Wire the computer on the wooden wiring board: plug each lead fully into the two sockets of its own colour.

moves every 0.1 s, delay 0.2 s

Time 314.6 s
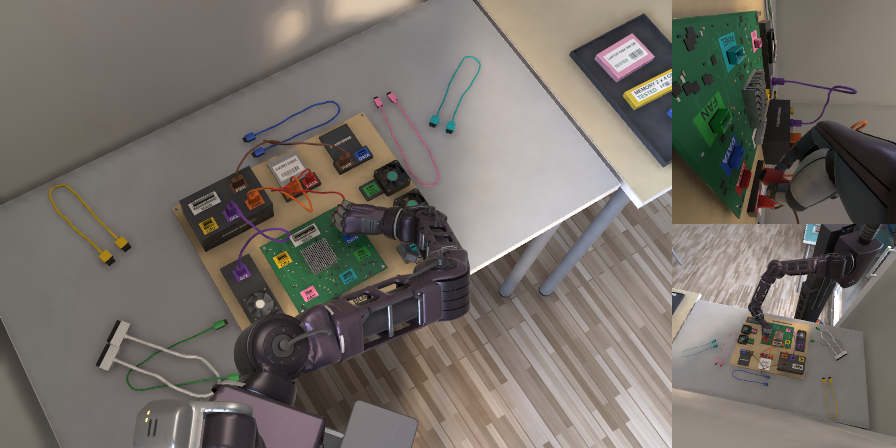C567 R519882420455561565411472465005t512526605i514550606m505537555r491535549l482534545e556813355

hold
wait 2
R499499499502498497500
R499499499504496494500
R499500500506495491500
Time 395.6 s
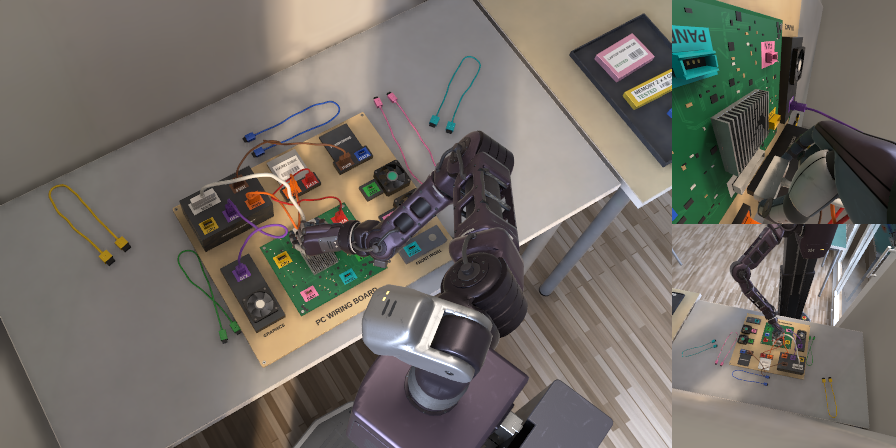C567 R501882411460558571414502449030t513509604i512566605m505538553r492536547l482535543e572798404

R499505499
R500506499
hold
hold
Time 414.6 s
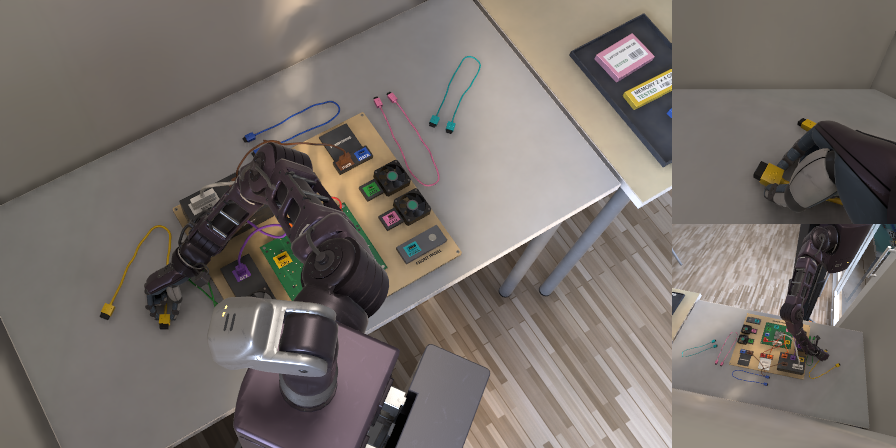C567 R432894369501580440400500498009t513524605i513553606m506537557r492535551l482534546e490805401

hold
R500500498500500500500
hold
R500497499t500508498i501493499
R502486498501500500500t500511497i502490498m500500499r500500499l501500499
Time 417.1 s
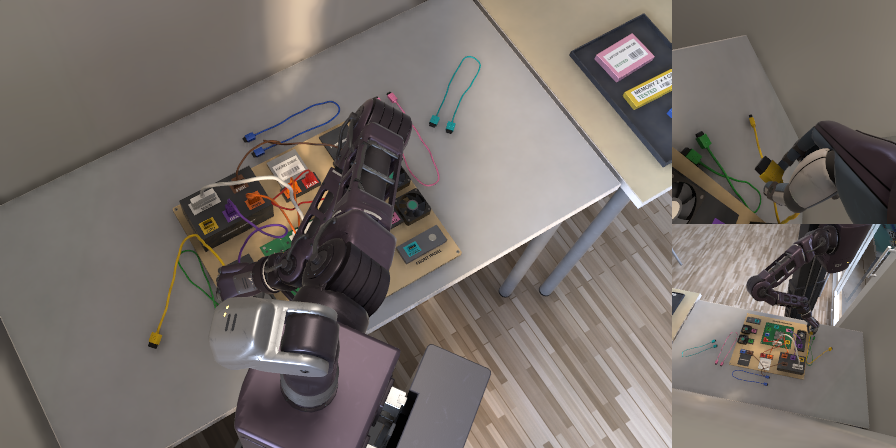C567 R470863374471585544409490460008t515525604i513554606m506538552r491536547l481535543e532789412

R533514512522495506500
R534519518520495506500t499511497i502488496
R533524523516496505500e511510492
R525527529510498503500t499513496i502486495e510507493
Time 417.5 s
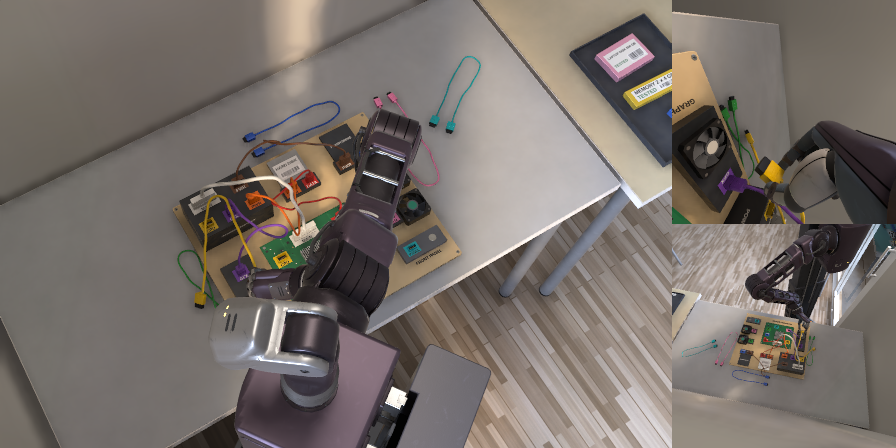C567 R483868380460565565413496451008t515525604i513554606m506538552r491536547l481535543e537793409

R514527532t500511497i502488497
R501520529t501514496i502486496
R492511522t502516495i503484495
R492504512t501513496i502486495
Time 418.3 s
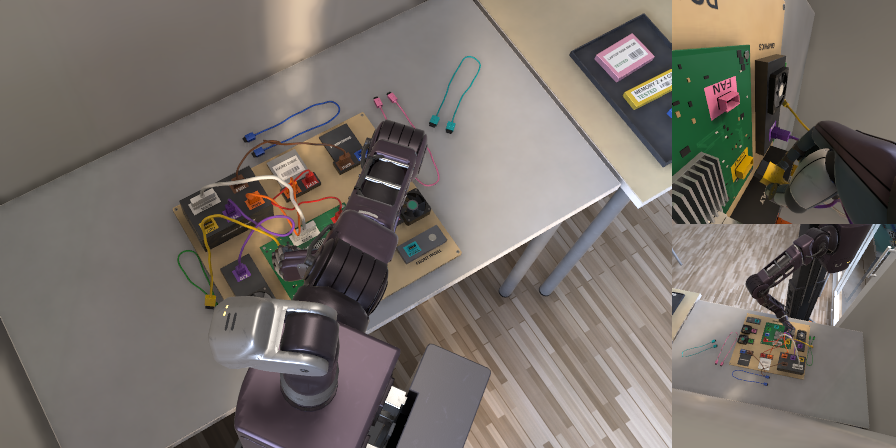C567 R490880397456555571414498448008t513525604i513553606m506538552r491536547l481535543e538795408

R499502500504499503500t501511497i501488496
R499505500507498506500t501512497i501487496
R499506500508498508500e503517490
R499505501507498508500e506516489
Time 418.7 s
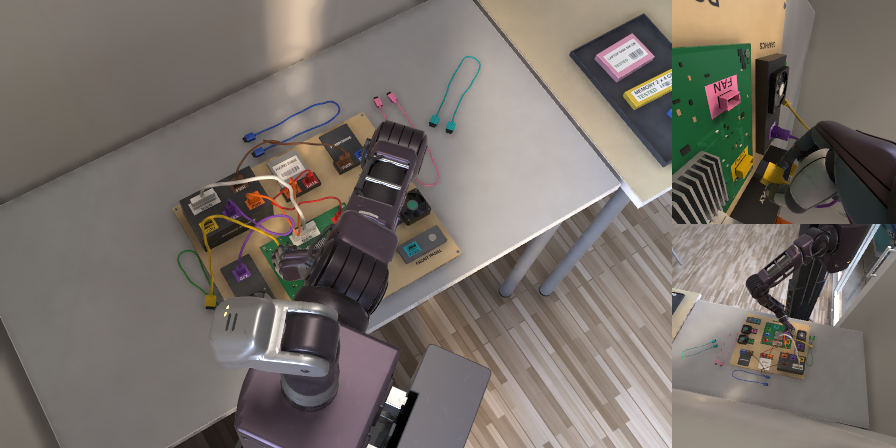C567 R490881397455553572415498448008t513525604i513554606m506538552r491536547l481535543e538796407

R500503500504499505500
hold
hold
hold
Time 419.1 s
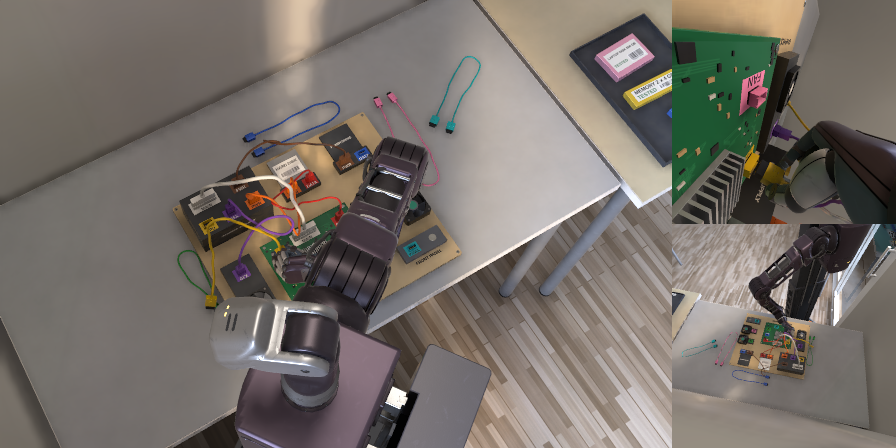C567 R490882398448541575416494445008t513525604i513553606m506538552r491536547l481535543e539802403

hold
hold
hold
hold
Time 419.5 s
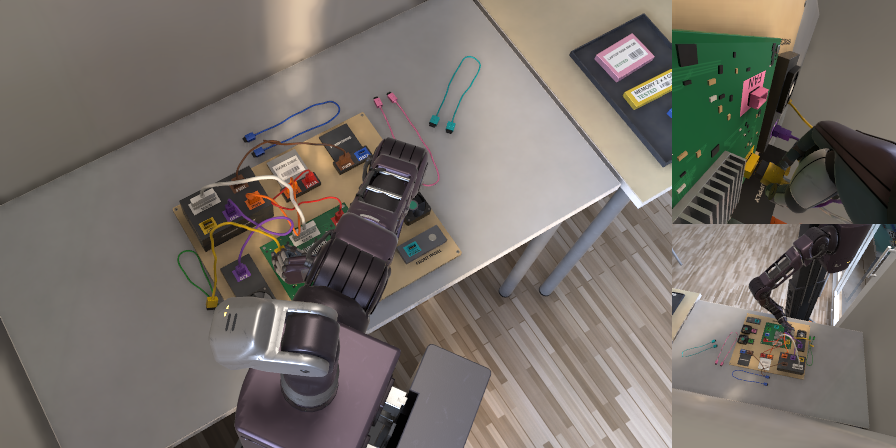C567 R490882398448541575416494445008t513525604i513553606m506538552r491536547l481535543e539802403

hold
hold
R500500499502504499500
R500501498503509499500e506507493
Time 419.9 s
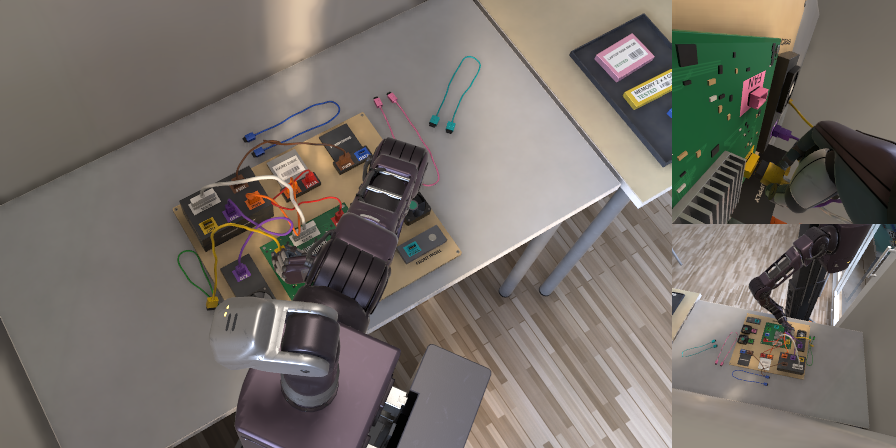C567 R490882398448541575416494445008t513525604i513553606m506538552r491536547l481535543e539802403

R499501498503510499500
R499501498502508499500
R498501499501505499500e504504496
hold
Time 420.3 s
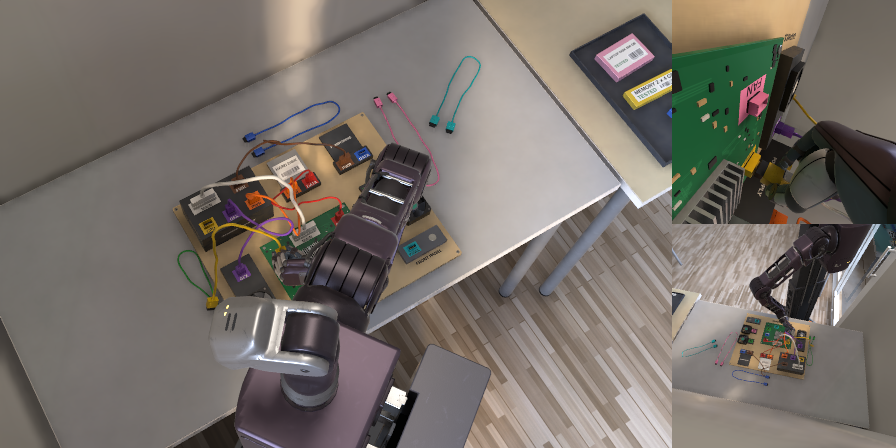C567 R490883398457539582411497455008t513525604i513553606m506538552r491536547l481535543e540805401

hold
hold
hold
hold
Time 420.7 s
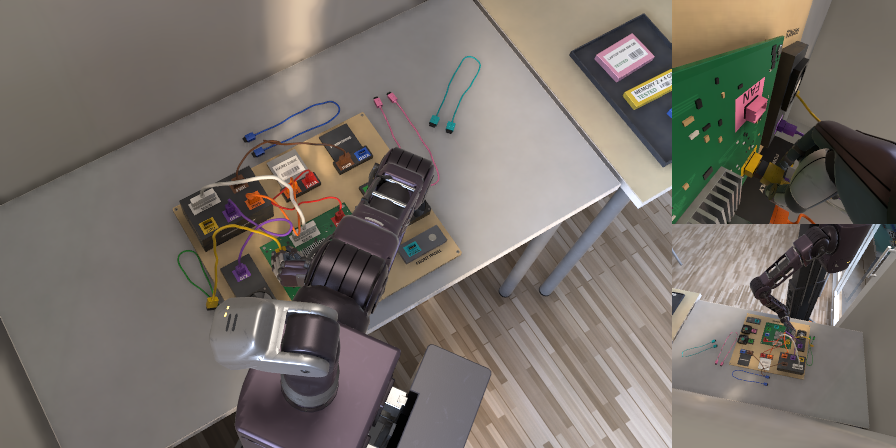C567 R490883398460539583410498457008t513525604i513553606m506538552r491536547l481535543e542805400

R501500499500496500500
R502500499499493500500e506495501
R501500499499493500500
R501500499499495500500
R500501500500497500500
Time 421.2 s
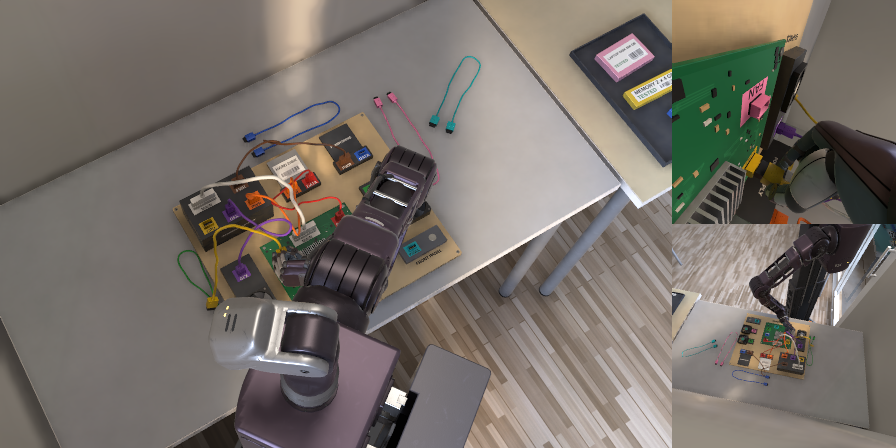C567 R490883398455540580412498452008t513525604i513553606m506538552r491536547l481535543e542805401

R499503500
R499503498e504502496
R501503497t502514496i502486496e505502495
Rt503517494i503484494e503502497
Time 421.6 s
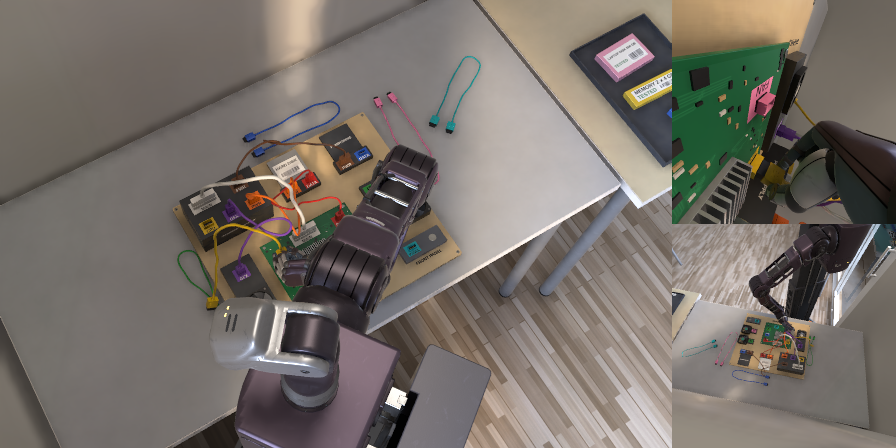C567 R490884398452539578414497449008t511525604i513553606m506538552r491536547l481535543e544804400

Rt504519493i503481493
Rt505521492i504478491
Rt505522491i504476490
Rt505524490i505474489
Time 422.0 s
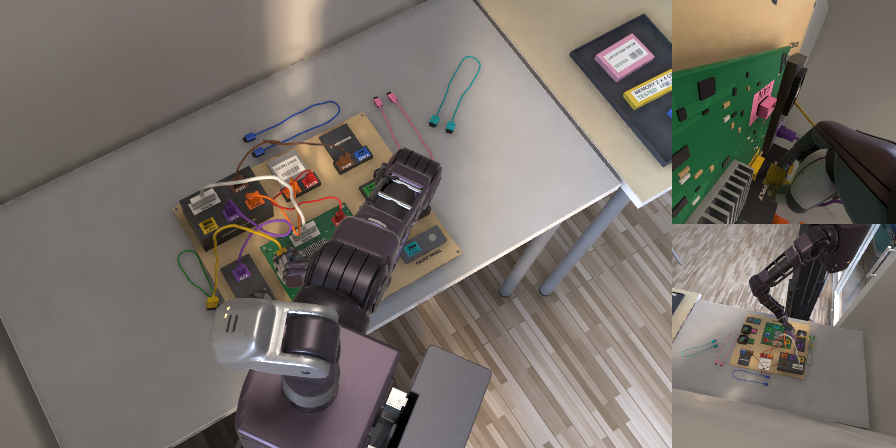C567 R491884397452539578414497449007t511526604i513554606m506538552r491536547l481535543e544804400

R499500498
R500499499t506523490i503473488
R500499500t506524490
R499499501
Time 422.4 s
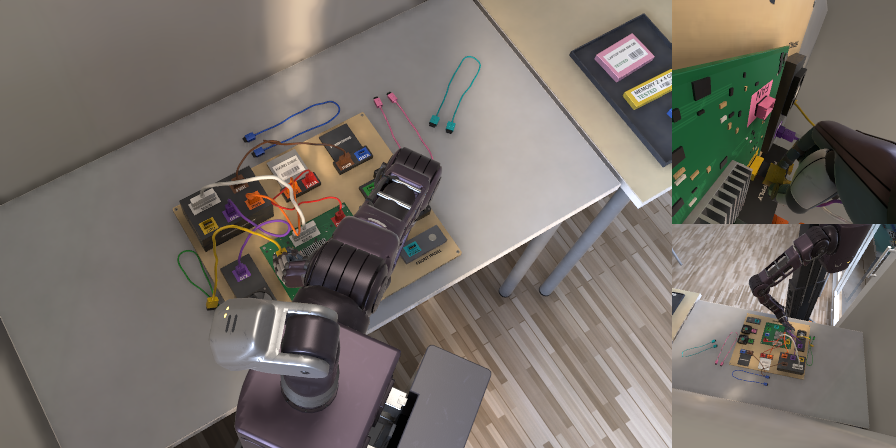C567 R490884397452539578414497449007t511526604i513554606m506538552r491536547l481535543e544804400

hold
R499500500
Rt503517494i502480493
Rt503511497i501487496
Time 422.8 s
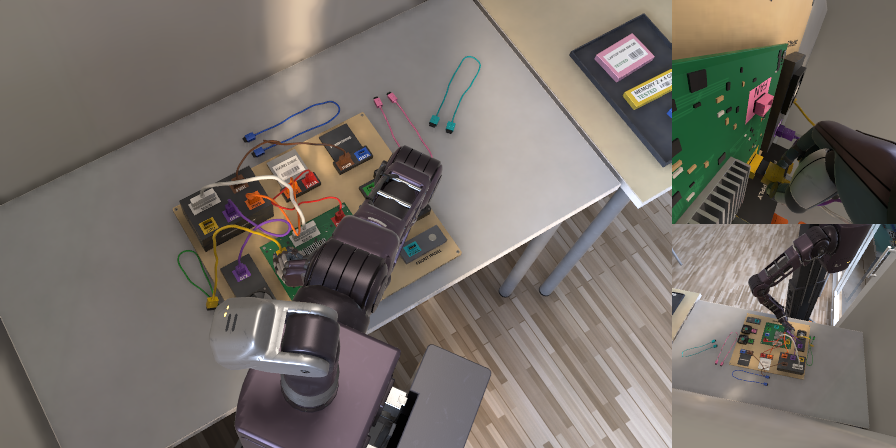C567 R490883397452540578414497449007t513526604i514554606m506538552r491536547l481535543e544804400

hold
R499499500
R500498500
hold
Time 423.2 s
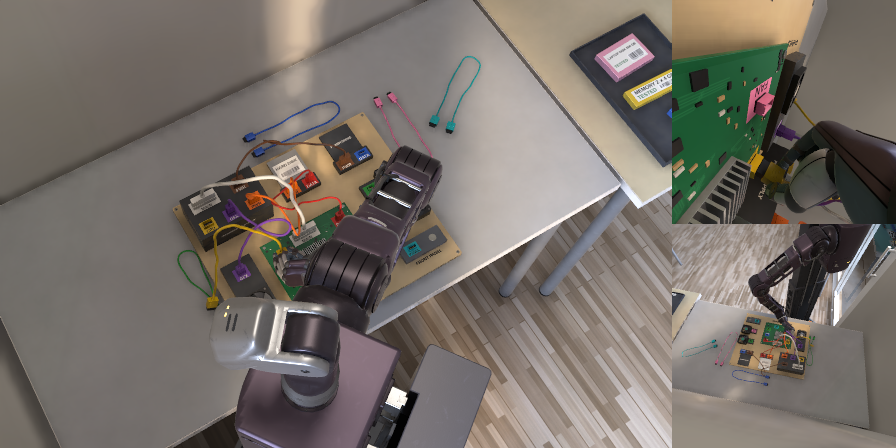C567 R491883397452540578414497449008t513525604i513554606m506538552r491536547l481535543e544804400

hold
hold
R499501499
R499503499
R499503499t500512496
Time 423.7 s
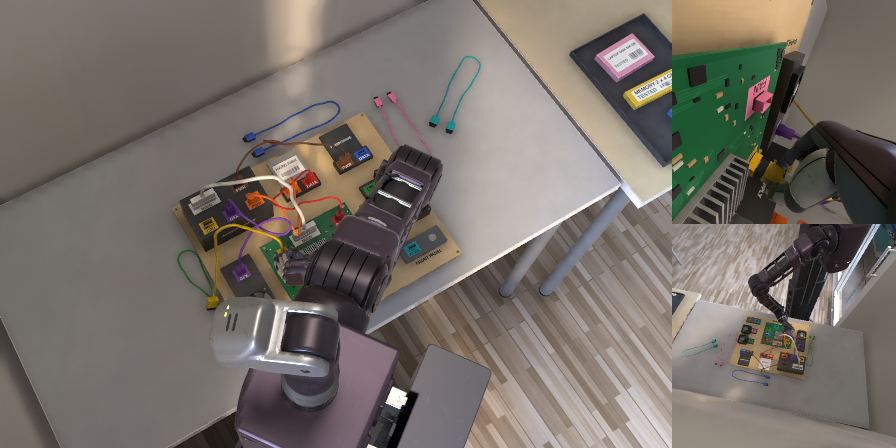C567 R491883398452540578414497449008t514525604i513554606m506538552r491536547l481535543e545803400

Rt501513496i502485495
R500502500t503515495i503483494
Rt503518494i503480493
Rt504520493i504478492
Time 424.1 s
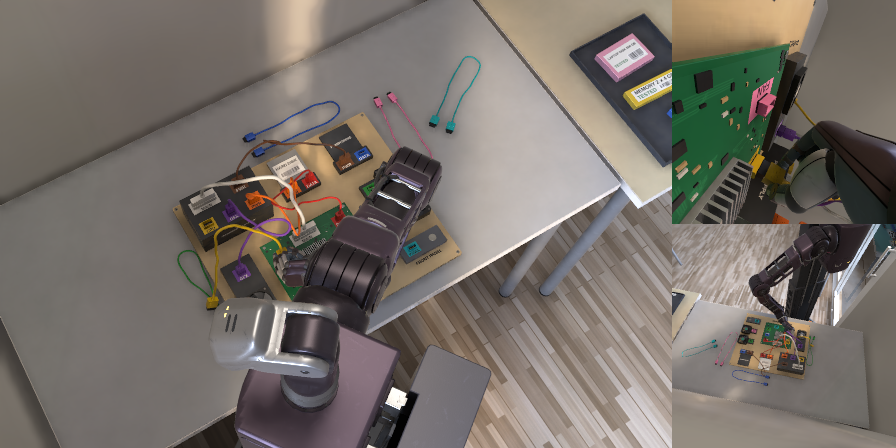C567 R491884397452539578414497449008t512526604i513554606m506538552r491536547l481535543e544804400

Rt505523491i505475489
R500500499t505524490i505473488
R500499499
R499499499501500500500
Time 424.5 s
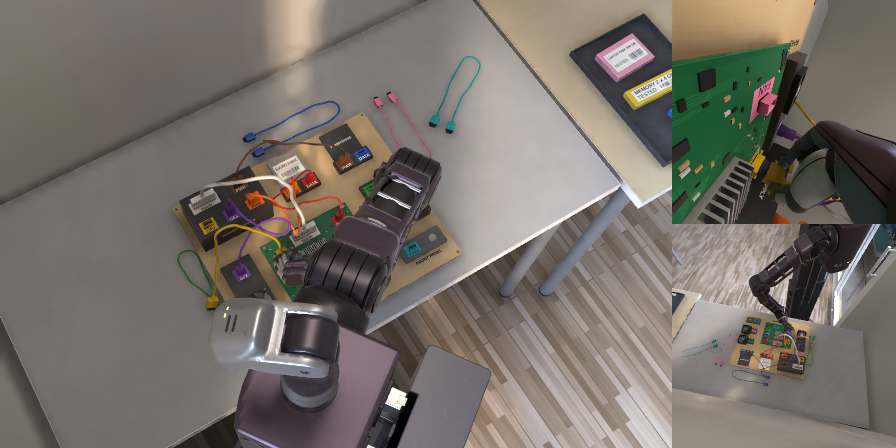C567 R491884398452539578414497449007t512526604i513554606m506538552r491536547l481535543e544804400

R499500499502500501500
R499500499503500501500t503521492i504477490e504503495
R499500499503500501500t502513496i502484495e506503495
Rt502511497i502487496
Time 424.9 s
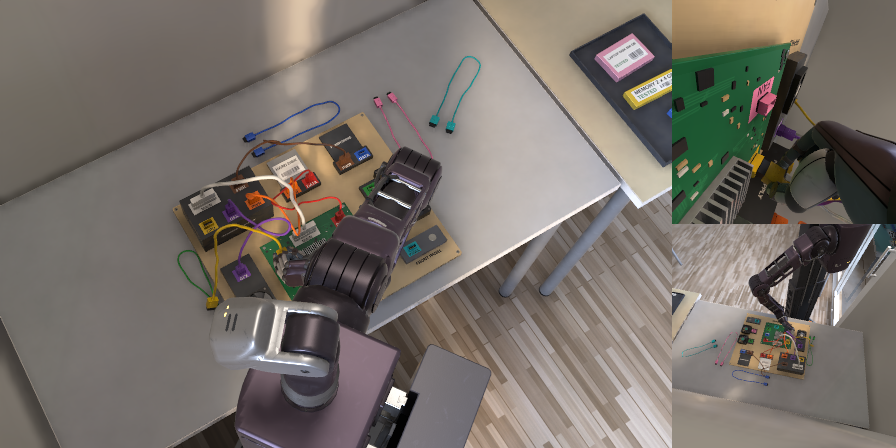C567 R491884398452538579414497449007t513526604i513554606m506538552r491536547l481535543e544804400

R500500500
hold
hold
R499501499
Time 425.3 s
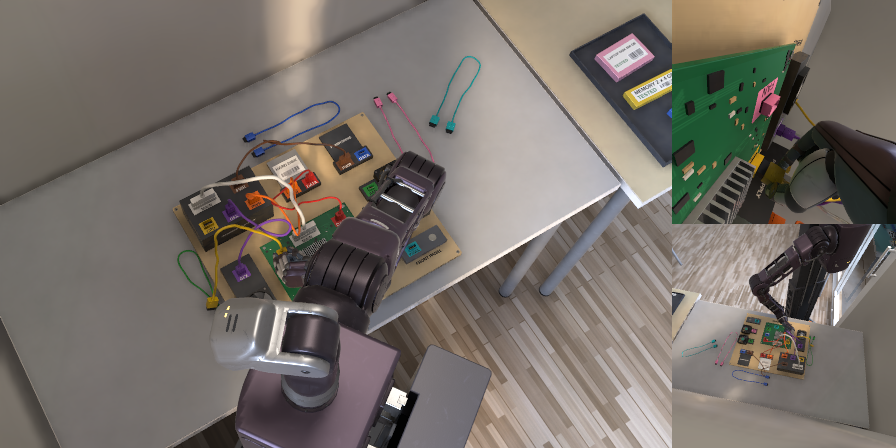C567 R491883398451536580414498449008t513525604i513554606m506538552r491536547l481535543e546805398

R499502499
R499503499
R500503499t503514496i503484495
Rt503517494i503482493
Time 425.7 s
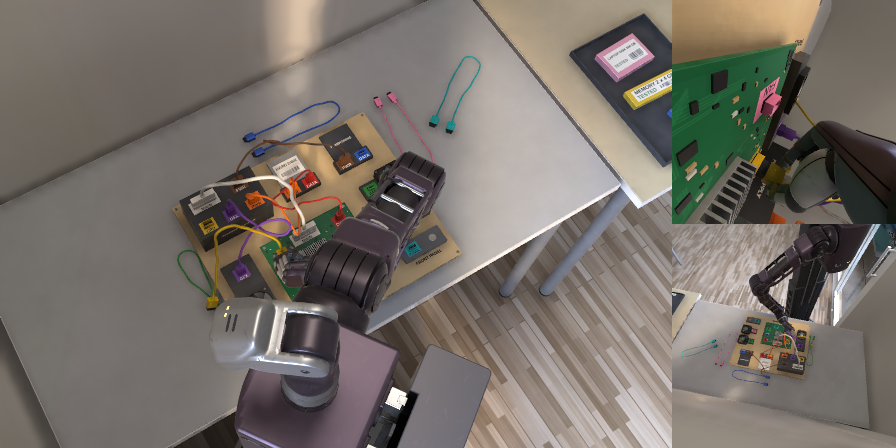C567 R490884398451536580414498449008t512525604i513554606m506538552r491536547l481535543e546806398

Rt504519493i504479492
Rt504521492i504477491
Rt505523491i505475490
Rt505524490i503473488
